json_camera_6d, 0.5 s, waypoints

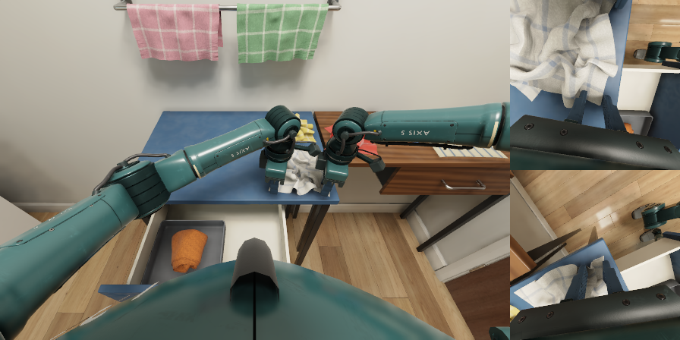R 198 47 595, -1 67 75, -26 72 -65, 29. L 57 42 601, 0 67 75, -20 73 -65, 30. Base. Head 0 48. Camera 665, 0 -67 -74
{"right": {"position": [0.198, 0.047, 0.595], "rotation": [0.966, 0.199, -0.163, -0.257, 0.719, -0.646], "gripper": 0.029}, "left": {"position": [0.057, 0.042, 0.601], "rotation": [0.980, 0.149, -0.130, -0.198, 0.730, -0.654], "gripper": 0.030}, "base": [0.000, 0.000, 0.000], "head": [-0.002, 0.838]}

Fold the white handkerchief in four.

{"right": {"position": [0.197, 0.051, 0.599], "rotation": [0.966, 0.199, -0.163, -0.257, 0.719, -0.646], "gripper": 0.029}, "left": {"position": [0.057, 0.046, 0.605], "rotation": [0.980, 0.149, -0.130, -0.198, 0.730, -0.654], "gripper": 0.030}, "base": [0.000, 0.000, 0.000], "head": [-0.002, 0.837]}
